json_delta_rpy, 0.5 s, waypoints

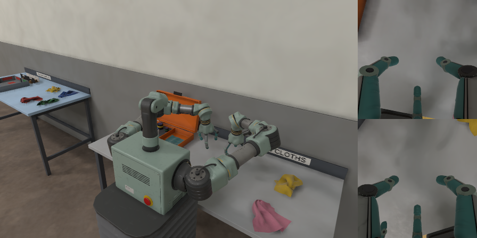R 612 -129 180, 24 3 -97, -88 -40 -24, 89, tips 0 -52 147, 46 26 147, -45 26 147. L 616 61 179, 24 -4 -97, 78 -58 22, 89, tips 0 53 146, 46 -26 147, -46 -26 147. Base. Camera -558 -564 966, 73 53 -43, 59 -81 1

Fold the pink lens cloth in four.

{"right": {"position": {"x": -0.4, "y": 0.1, "z": 0.0}, "thumb": {"thumb_x": 0.0, "thumb_y": 0.7, "thumb_z": 0.0}, "index": {"index_x": 0.4, "index_y": 0.2, "index_z": 0.0}, "middle": {"middle_x": 0.4, "middle_y": -0.4, "middle_z": -0.1}}, "left": {"position": {"x": -0.4, "y": -0.2, "z": 0.1}, "thumb": {"thumb_x": 0.0, "thumb_y": -0.4, "thumb_z": 0.0}, "index": {"index_x": -0.1, "index_y": 0.1, "index_z": -0.1}, "middle": {"middle_x": 0.0, "middle_y": 0.0, "middle_z": -0.1}}, "base": {"forward": -3.1, "left": -146.0, "turn_left": -0.3}}
